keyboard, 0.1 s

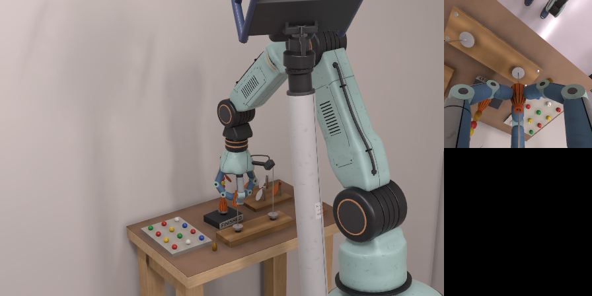R 21 825 1732, -1 100 0, -77 0 -63, 17, tips 0 -17 132, 15 8 133, -14 8 133. Base. Camera 937, -1 36 93, 100 2 0

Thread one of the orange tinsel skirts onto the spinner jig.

> z5 thumb 0 -2 0 index 3 1 0 middle -3 1 0
